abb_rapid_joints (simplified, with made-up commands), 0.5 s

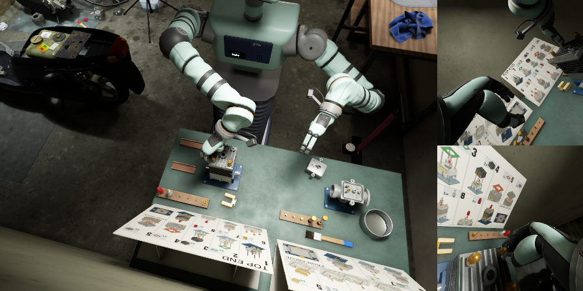R joints 129 25 -104 68 129 -111 149, 595 -19 204, -1 0 -100, 65 -76 -1, 4, tips 11 31 104, 20 49 105, 5 45 105. L joints 39 64 6 132 84 -93 60, 507 260 242, 41 -13 -90, -86 26 -43, 37, tips 12 -14 105, 17 -64 105, 4 -64 106. Torso joints 185. Base. Camera 933 93 969, -45 -12 -89, -24 97 -1
T_ROB_R: MoveAbsJ [129.0,25.1,-104.0,68.4,129.5,-110.9,149.1], v10, fine, tool0;
T_ROB_R: g_MoveTo 3.9;
T_ROB_R: Set_thumb [11.1,30.5,104.1];
T_ROB_R: Set_index [19.7,48.7,104.9];
T_ROB_R: Set_middle [4.8,45.3,105.0];
T_ROB_L: MoveAbsJ [38.7,64.1,6.1,131.5,84.3,-92.5,60.1], v10, fine, tool0;
T_ROB_L: g_MoveTo 37.2;
T_ROB_L: Set_thumb [12.5,-14.3,104.8];
T_ROB_L: Set_index [17.2,-64.1,105.5];
T_ROB_L: Set_middle [3.6,-64.2,105.5];
Set_torso [184.7];
Set_base [0.0,0.0,0.0];

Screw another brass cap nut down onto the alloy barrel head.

T_ROB_R: MoveAbsJ [130.2,18.9,-108.8,58.1,140.4,-118.0,158.2], v100, fine, tool0;
T_ROB_R: g_MoveTo 0.0;
T_ROB_R: Set_thumb [15.5,43.5,100.0];
T_ROB_R: Set_index [18.8,44.4,103.4];
T_ROB_R: Set_middle [4.5,41.0,102.4];
T_ROB_L: MoveAbsJ [38.9,64.0,6.0,131.4,84.2,-92.5,60.1], v10, fine, tool0;
T_ROB_L: g_MoveTo 37.1;
T_ROB_L: Set_thumb [12.3,-14.3,104.8];
T_ROB_L: Set_index [17.2,-64.2,105.4];
T_ROB_L: Set_middle [3.6,-64.3,105.5];
Set_base [0.1,0.0,0.0];
